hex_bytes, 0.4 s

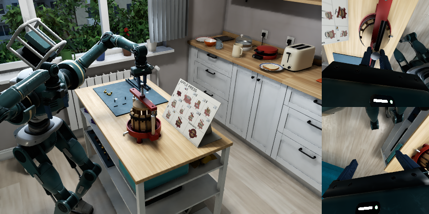R -497 640 1113, -1 100 0, 33 0 94, 110. L -116 660 1426, -1 100 -1, -86 -1 -50, 24. Base. Camera 1000, 0 49 87, 100 1 0

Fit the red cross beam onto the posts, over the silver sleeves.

80080080080080080000080780089B80780780FFDD800800800
